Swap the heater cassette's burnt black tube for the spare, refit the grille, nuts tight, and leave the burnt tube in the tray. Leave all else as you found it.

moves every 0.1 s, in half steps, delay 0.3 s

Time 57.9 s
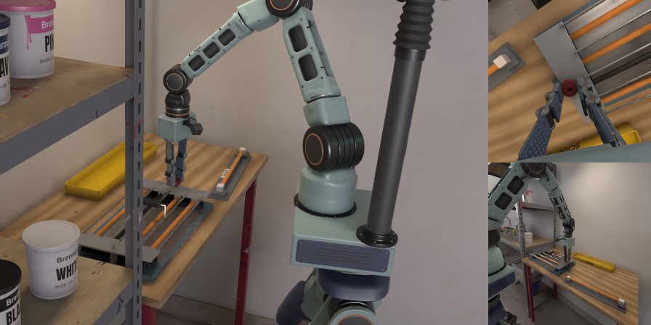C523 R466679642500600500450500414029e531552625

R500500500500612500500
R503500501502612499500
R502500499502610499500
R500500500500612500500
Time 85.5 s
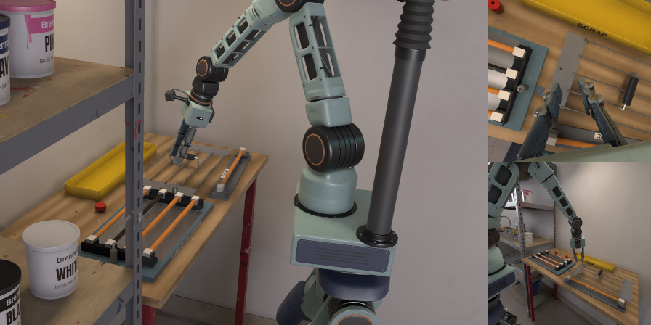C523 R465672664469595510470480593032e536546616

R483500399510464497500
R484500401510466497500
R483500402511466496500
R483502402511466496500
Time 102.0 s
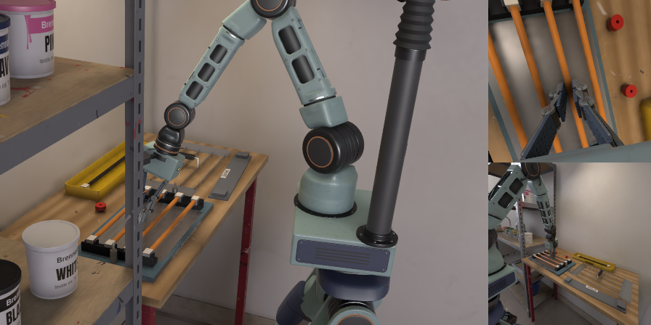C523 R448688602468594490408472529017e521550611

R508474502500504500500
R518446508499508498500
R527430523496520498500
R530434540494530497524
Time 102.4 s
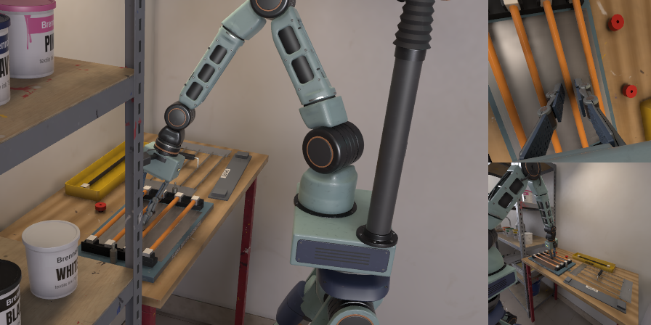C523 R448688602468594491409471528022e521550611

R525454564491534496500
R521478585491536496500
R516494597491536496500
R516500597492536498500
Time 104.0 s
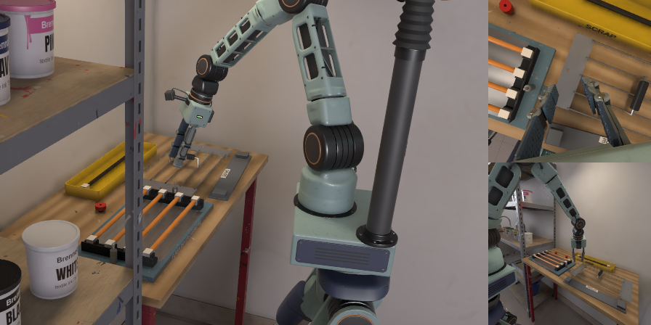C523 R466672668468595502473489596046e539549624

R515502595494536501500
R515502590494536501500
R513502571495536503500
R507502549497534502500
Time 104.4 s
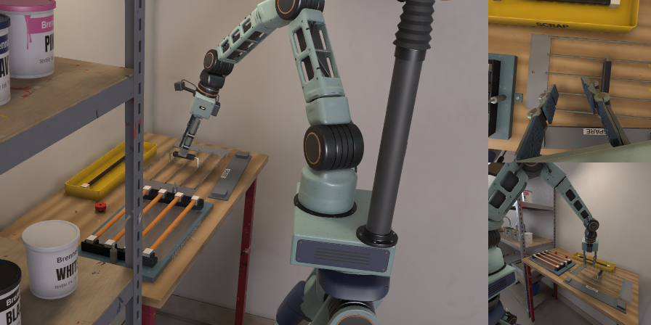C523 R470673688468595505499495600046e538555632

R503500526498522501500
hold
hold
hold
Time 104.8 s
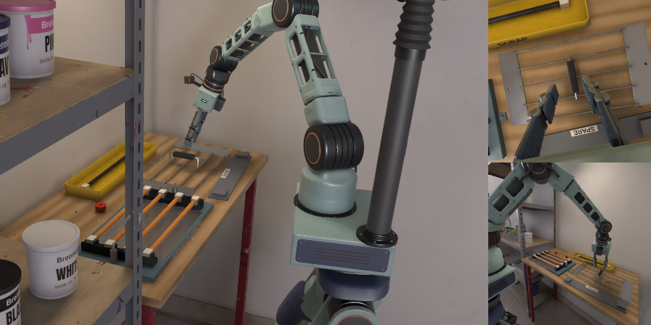C523 R473673704469595508526500597046e536560637

hold
hold
R492524502
R484546505
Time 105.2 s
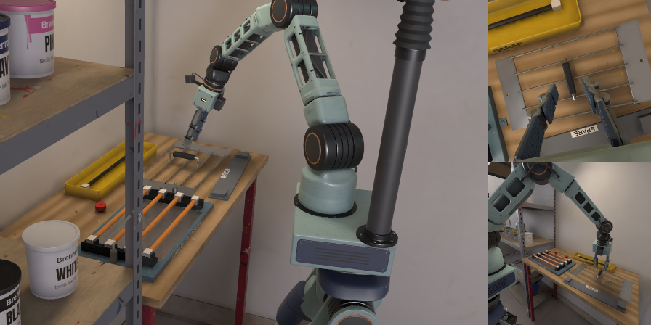C523 R473673705469595509529500596046e536560637

R481554504
R486544504
R489536502
R490528503
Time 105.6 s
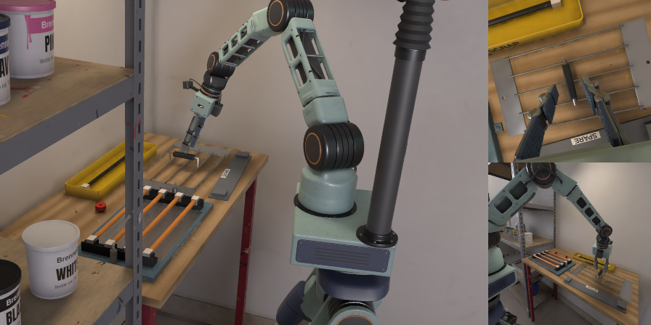C523 R470680706469595509529500596046e534563640

R494518501
hold
hold
R500498500500500500460
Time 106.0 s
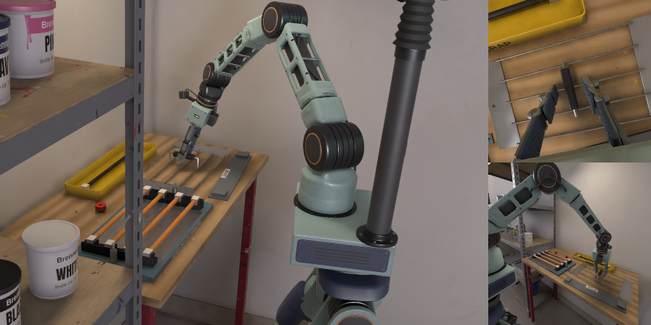C523 R468687706469595509529500596046e531568643

R500500500500500500460
R500500500500500500460
R500500500500500500461
hold
hold
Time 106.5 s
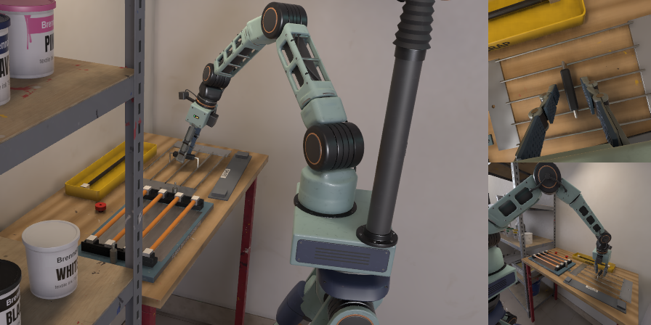C523 R468687706469595509529500596039e531568643

hold
hold
hold
hold
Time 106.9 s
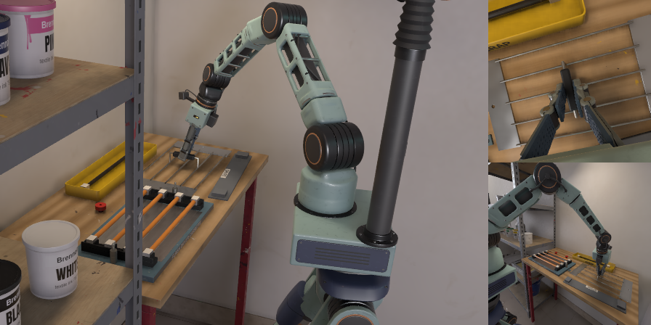C523 R468687706469595509529500596015e531568643

R500476500
R500448500
R499418498
R499406491
R496418461
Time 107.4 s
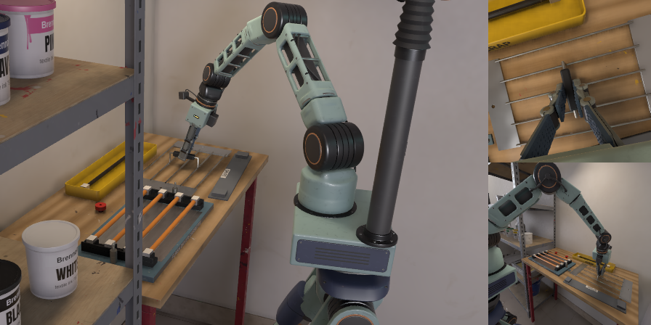C523 R468686706469595509529500596015e531567643

R492442426
R488470403
R488488394
R488498394
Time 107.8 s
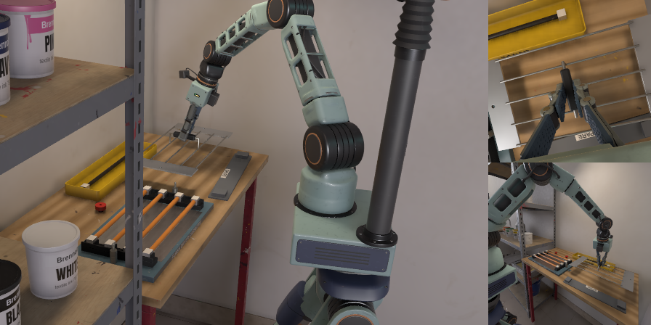C523 R468668703469595509529500596015e534558634

R488498391
R489498393
R488496394
R487496392
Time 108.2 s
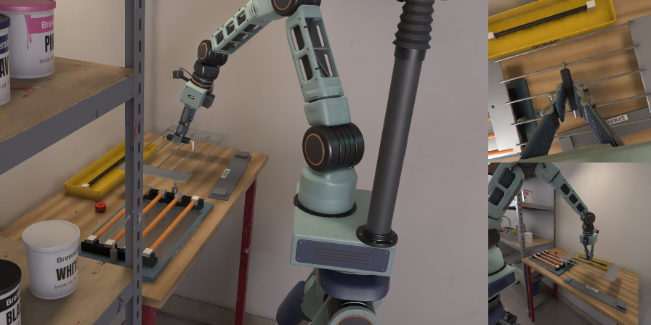C523 R464665681469594510529499596015e535548620

R488496391
R489498393
R488498391
R488498394
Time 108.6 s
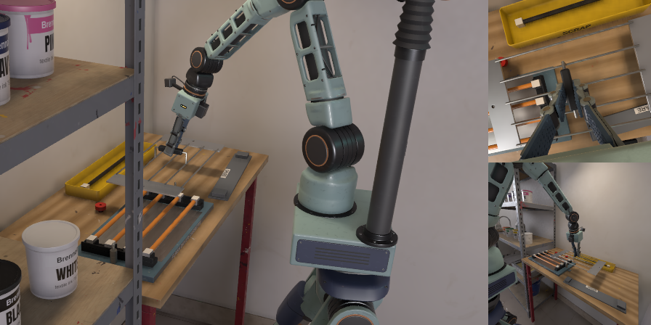C523 R461664657469594510529500596015e536543608

R488498391
R488496394
R487496392
R489496396
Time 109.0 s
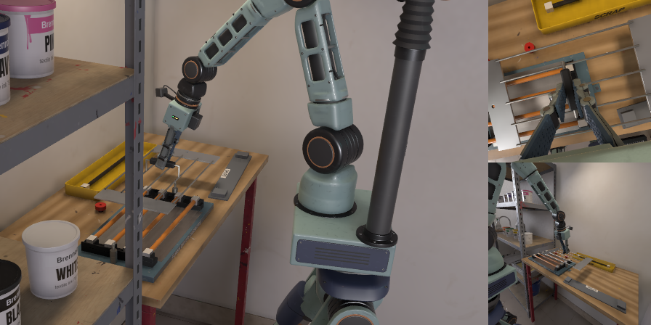C523 R458664634469594510529500596015e538539596

R489498405
R492498426
R494498450
R497498474
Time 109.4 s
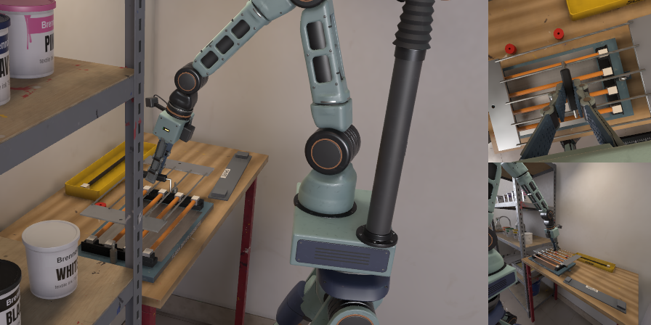C523 R455664611469595510529500596015e539538588

R499498494500500500500
hold
hold
R503514501
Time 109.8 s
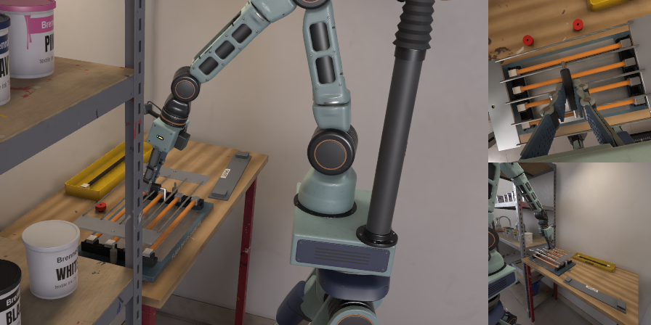C523 R453664599469595509529500596015e539537584

R504528502
R503532501498500501500
R502526499
R502524499
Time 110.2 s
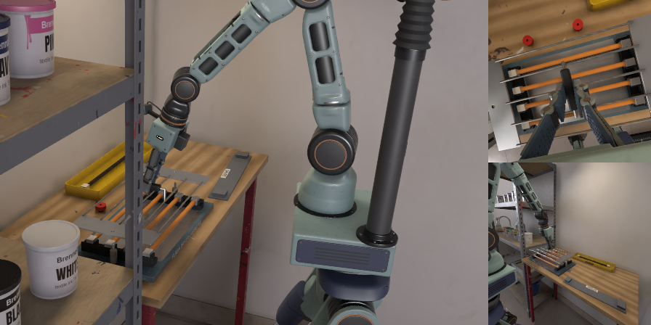C523 R454665599469595509529500596015e538538585

R500522500
R500520500
R502518499
R500510500
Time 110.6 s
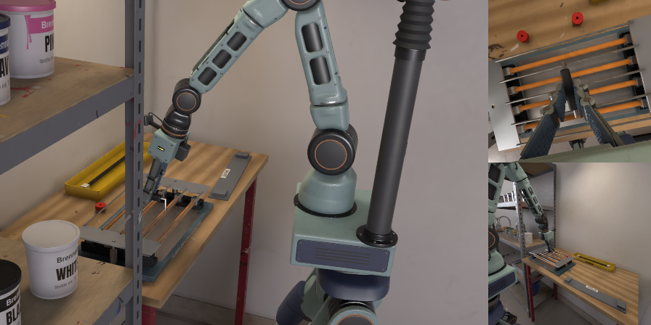C523 R454671599468594509529501596015e533539586

R500502500
hold
hold
R500502500499500498525
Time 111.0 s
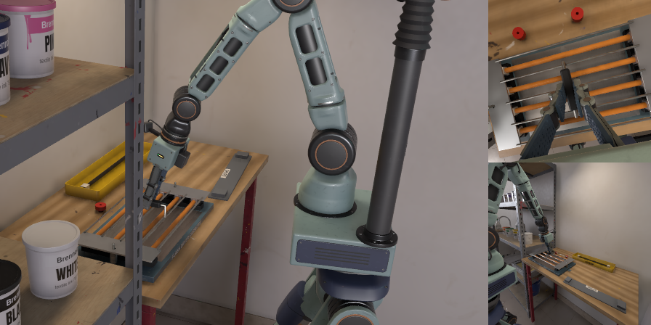C523 R454675599468594509529501596015e530540586

hold
R500502500500500500500
R502500499
hold
hold
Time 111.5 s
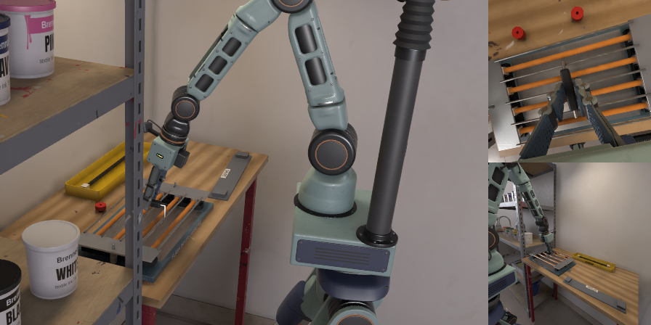C523 R454676599469595509529501596025e529541586

hold
hold
R500472500503486494508
R495448499505474488500
R468446493505470485500
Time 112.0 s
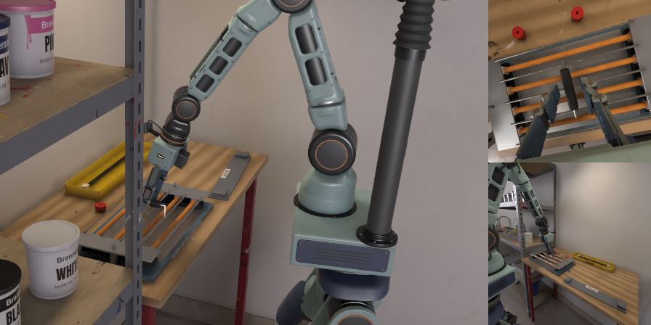C523 R454676599469595509529501596041e529540586

R438460485505468485500
R414480478505468485500
R403494475504468486500
R402506474502468487500
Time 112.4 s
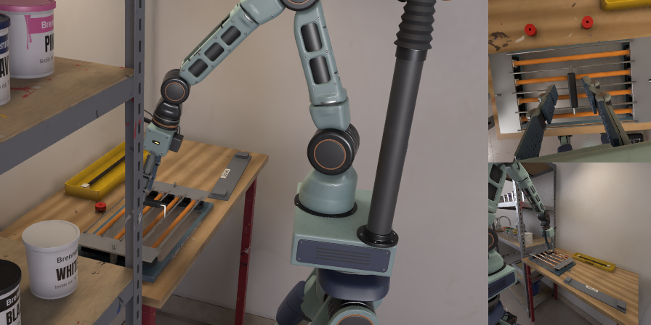C523 R450666598476597507511496599048e532540587

R402514474502466487500
R407530475500468488500
R413548476498468489500
R428562484499468491500
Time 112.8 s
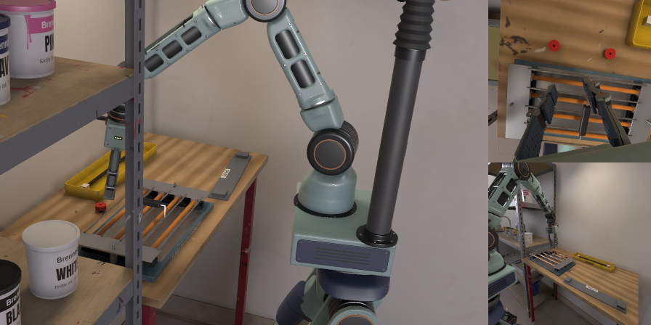C523 R429665593485599504486493599048e516548591

R444566486499468491500
R463556489499468491500
R480540493498470492500
R493520500498480497500
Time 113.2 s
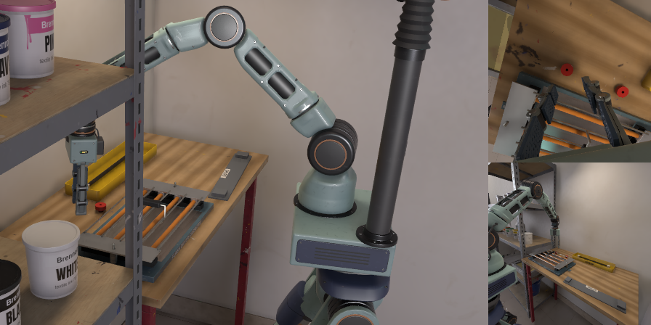C523 R412676589495600502461497592048e495564593

hold
R500498500
hold
hold
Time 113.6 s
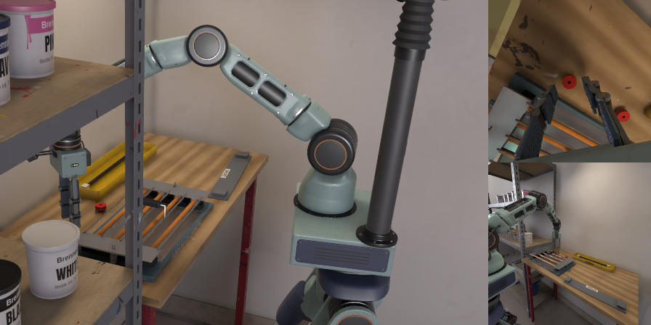C523 R408684588500600500445500584048e486576595

hold
R500514500
R502528499e491516508
R502532499
R502526499
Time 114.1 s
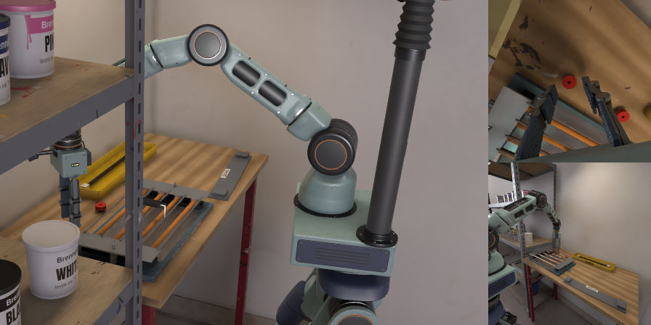C523 R408684588500600500445500584048e487576595

R500522500
R500520500
R500512500
hold
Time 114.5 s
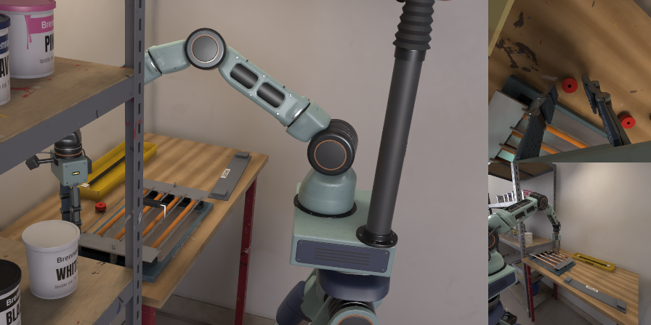C523 R408689588500600500445500584048e485579596

hold
R500500500499500498460
R500500500499500498460
R500500500500500500460
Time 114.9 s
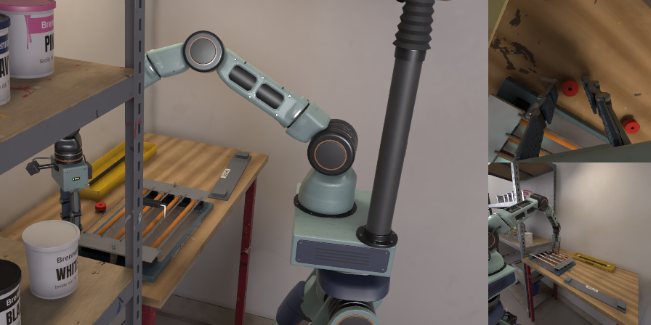C523 R408692587500600500445500584049e485580596

R500500500500500500460
hold
hold
hold
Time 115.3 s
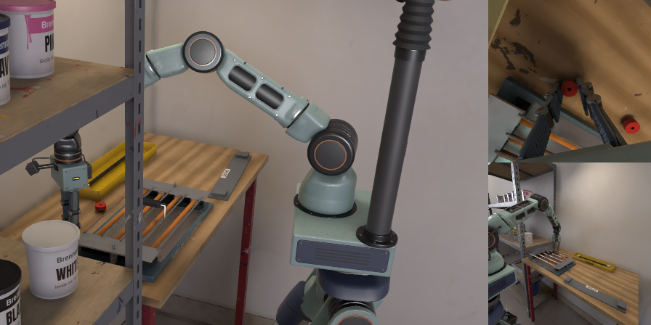C523 R408692587500600500445500584029e484580596

hold
R500474500501486502500
R500448500501472502500
R506424494500466500500
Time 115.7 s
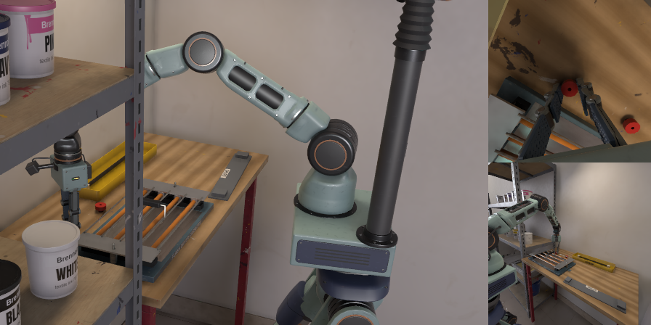C523 R408692587500600500445501584028e484580596

R515418482499466498500
R535436461499468498500
R554462441500468500500
R564486431502466499500
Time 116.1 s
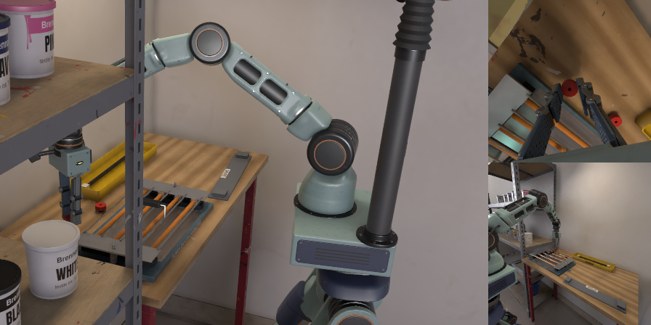C523 R409680587500600500430500571028e488575597

R567496427502466499500
R566502425499466498500
R567502427499468498500
R562502435499468498500
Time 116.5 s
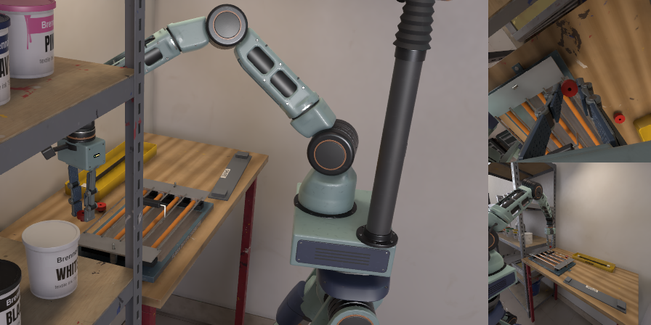C523 R420673574500600501414499552028e495565594

R555502439499468498500
R543500454499468498500
R529500470499468498500
R514500485500480500500
